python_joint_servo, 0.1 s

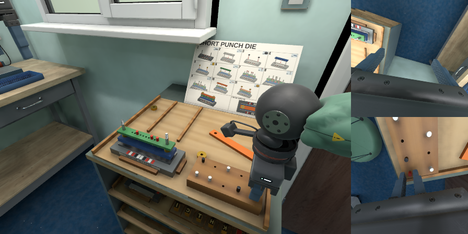R joints 123 57 -119 129 -76 79 -19, 588 -240 69, 0 0 -100, 100 -8 0, 17. L joints -8 128 26 114 130 -87 34, 590 404 324, 0 0 -100, 0 100 0, 110. Torso joints 473. Base. Camera 310 -170 431, 76 32 -56, 37 -93 -3
right.servo_j([2.153, 0.989, -2.072, 2.248, -1.330, 1.380, -0.331])
right.gripper.move(0.017)
left.servo_j([-0.141, 2.228, 0.449, 1.986, 2.263, -1.517, 0.598])
left.gripper.move(0.110)
torso.move(0.473)
base.move(0.000, 0.000, 0.000)

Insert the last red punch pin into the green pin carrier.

right.servo_j([2.149, 0.991, -2.074, 2.249, -1.336, 1.377, -0.329])
